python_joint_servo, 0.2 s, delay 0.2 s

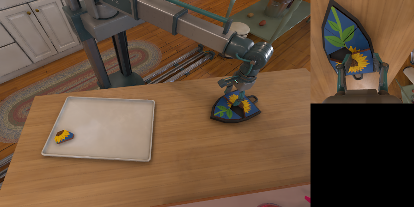R joints -11 90 191 191 0 -90 -58, 879 154 45, 0 0 -100, -93 37 0, 59. Torso joints 588. Camera 1006 -381 627, -45 35 -82, 62 78 -1
arm.servo_j([-0.184, 1.564, 0.191, 0.191, 0.002, -1.562, -1.008])
arm.gripper.move(0.059)
torso.move(0.588)

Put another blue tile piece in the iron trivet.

arm.servo_j([-0.184, 1.551, 0.191, 0.191, 0.002, -1.549, -1.008])
arm.gripper.move(0.049)
